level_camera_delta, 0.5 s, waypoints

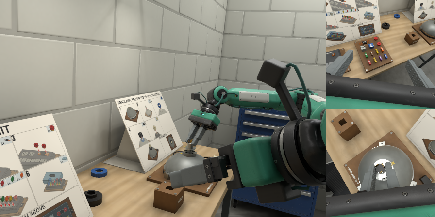R 130 306 1027, -45 80 -39, -64 1 77, 21. L 82 158 380, -52 51 69, 82 6 58, 110. Base. Camera 446, 1 18 98, 100 -8 0

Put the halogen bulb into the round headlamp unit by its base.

R500509501500500500497 L499500500500500500500 B500500500
